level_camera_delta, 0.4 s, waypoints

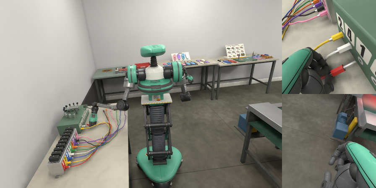R 496 733 1862, -9 94 32, 99 12 -8, 7, tips 18 31 106, 18 63 108, 6 43 74, -10 40 66, -22 39 60. L -598 941 1429, -31 95 8, -9 -11 99, 0, tips 15 -40 107, 19 -54 108, 7 -45 63, -10 -43 56, -22 -42 51. Base. Camera 1766, -4 40 91, 100 9 0

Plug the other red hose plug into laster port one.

R500500500500500500501t500500501i500500500m500500500r500500499l500500500 L490500501500501500501t508472476i507526477m500500500r500500500l501500500 B500500500
